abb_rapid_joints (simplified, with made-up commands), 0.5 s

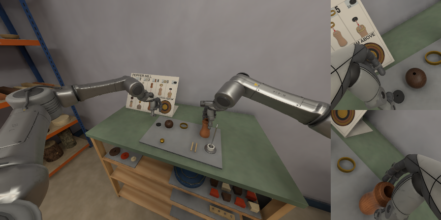R joints 83 46 -60 91 -116 79 -128, 678 -53 101, 0 0 -100, 98 18 0, 61, tips 12 13 134, 26 90 135, 7 90 135, -11 44 72. L joints 78 72 -70 90 -90 52 -149, 692 239 97, -2 -21 -98, -98 18 -2, 24, tips 15 -22 122, 17 -79 124, 7 -47 80, -11 -43 71. Torso joints 598. Base. Head 17 30. Camera 143 27 462, 83 25 -50, 28 -96 0
T_ROB_R: MoveAbsJ [83.4,45.8,-59.6,91.3,-116.3,78.9,-127.7], v10, fine, tool0;
T_ROB_R: g_MoveTo 60.8;
T_ROB_R: Set_thumb [12.4,12.6,134.0];
T_ROB_R: Set_index [25.5,89.7,135.3];
T_ROB_R: Set_middle [6.7,89.7,135.4];
T_ROB_R: Set_ring [-10.7,43.6,71.7];
T_ROB_L: MoveAbsJ [78.2,72.2,-69.5,89.7,-90.2,51.6,-149.3], v10, fine, tool0;
T_ROB_L: g_MoveTo 24.5;
T_ROB_L: Set_thumb [15.0,-22.2,122.2];
T_ROB_L: Set_index [16.7,-79.0,123.8];
T_ROB_L: Set_middle [7.0,-46.8,80.2];
T_ROB_L: Set_ring [-10.7,-43.4,71.4];
Set_torso [598.0];
Set_base [0.0,0.0,0.0];
Set_head [16.5,29.7];

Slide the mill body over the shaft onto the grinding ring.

T_ROB_R: MoveAbsJ [83.4,45.8,-59.6,91.2,-116.3,78.9,-127.7], v10, fine, tool0;
T_ROB_R: g_MoveTo 44.6;
T_ROB_R: Set_thumb [13.2,22.4,133.6];
T_ROB_R: Set_index [25.5,80.8,135.4];
T_ROB_R: Set_middle [6.6,81.0,135.0];
T_ROB_R: Set_ring [-11.4,43.6,71.3];
T_ROB_L: g_MoveTo 24.4;
T_ROB_L: Set_thumb [15.2,-21.8,122.2];
T_ROB_L: Set_index [17.3,-79.8,123.8];
T_ROB_L: Set_middle [7.0,-46.9,79.5];
T_ROB_L: Set_ring [-10.7,-43.4,71.5];
Set_base [0.0,0.1,0.0];
